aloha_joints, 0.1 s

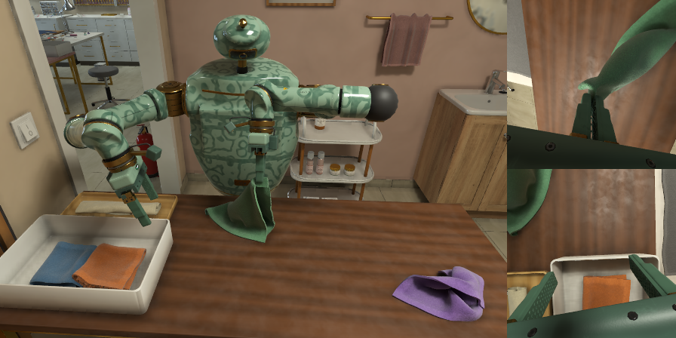R joints 94 42 -66 90 139 -120 -10, 534 -190 201, 0 31 -95, 98 17 5, 100. L joints 118 28 -88 128 126 -112 37, 398 73 210, 34 0 -94, -93 17 -33, 4. Torso joints 294. Base. Camera 1153 99 686, -86 -5 -51, -6 100 0
[2.054, 0.487, -1.541, 2.235, 2.204, -1.947, 0.645, 0.04, 1.636, 0.731, -1.156, 1.568, 2.426, -2.087, -0.177, 0.91, 0.294, 0.000, 0.000, 0.000]

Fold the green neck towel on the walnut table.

[1.957, 0.583, -1.560, 2.230, 2.148, -1.936, 0.628, 0.01, 1.635, 0.731, -1.156, 1.569, 2.426, -2.087, -0.176, 0.91, 0.295, 0.000, 0.000, 0.000]
